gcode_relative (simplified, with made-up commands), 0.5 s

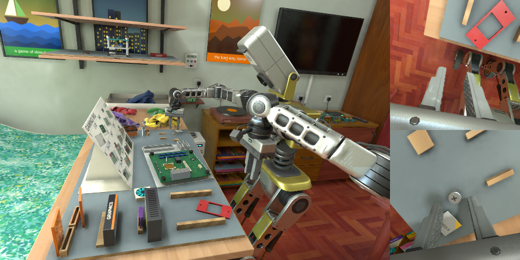R 406 -459 62, 0 0 -100, 97 -26 0, 35. L 288 299 207, 0 0 -100, 6 -100 0, 26. Base. Camera 614 822 558, -24 -90 -36, -97 23 8

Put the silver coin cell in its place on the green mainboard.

T1 G91 G1 X0.8 Y1.1 Z-0.1
T2 G91 G1 X0.0 Y0.0 Z0.0 A0.0 B0.0 C0.0 S25.4
